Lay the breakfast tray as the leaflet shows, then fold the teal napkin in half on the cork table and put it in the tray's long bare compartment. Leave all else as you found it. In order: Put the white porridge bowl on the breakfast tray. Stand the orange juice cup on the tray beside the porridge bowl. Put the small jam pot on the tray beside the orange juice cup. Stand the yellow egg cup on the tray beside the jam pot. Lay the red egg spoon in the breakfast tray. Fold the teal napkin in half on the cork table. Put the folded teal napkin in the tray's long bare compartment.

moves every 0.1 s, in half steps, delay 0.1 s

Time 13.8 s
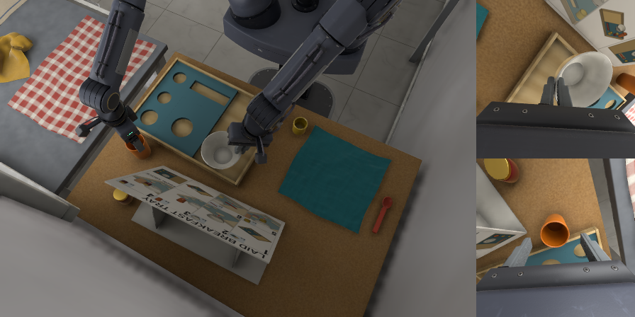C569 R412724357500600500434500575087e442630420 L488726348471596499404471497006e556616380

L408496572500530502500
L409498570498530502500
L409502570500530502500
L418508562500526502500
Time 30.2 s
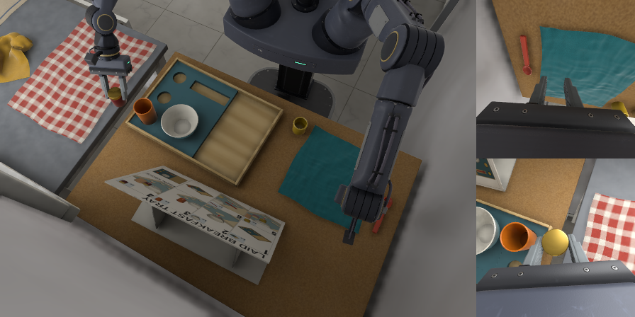C569 R398724393494584447401500511042e425621475 L571727309526593526412512546030e577635359

R605518539500504500500
R603520530500504500500
R594524523500504498500
R574526517
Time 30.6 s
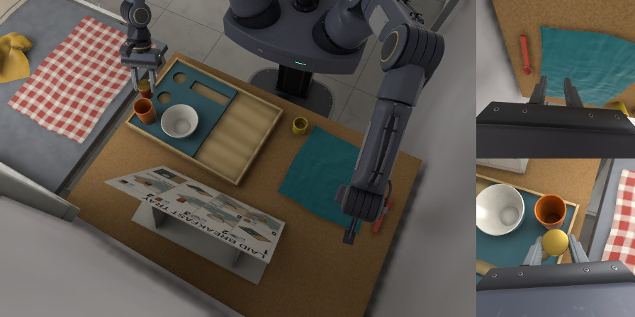C569 R419728401493585447401500514042e431614476 L571727309526593526412512546030e577636359

R545530512500502500500
R520530507
R505518503
hold
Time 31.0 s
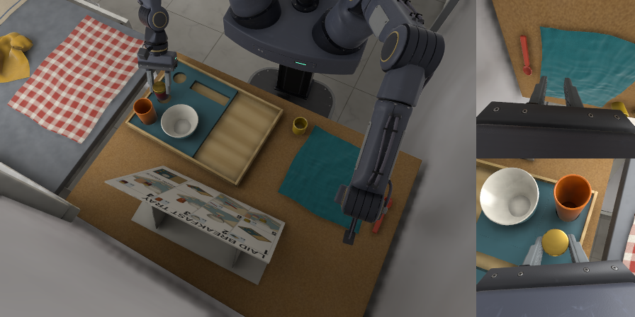C569 R427734403492585447401500515042e430615470 L571727309526593526412512546030e577636359

R500498502
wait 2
R500506502
R501514504
R501520504
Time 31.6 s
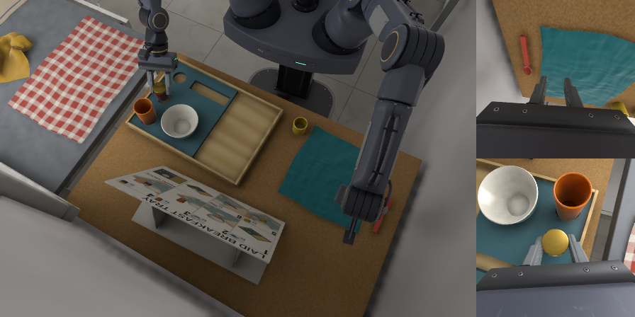C569 R427735403492585447401500515042e429616470 L571727309526593526412512546030e577635359

R502520502
R502518500
R502516502
R500508502
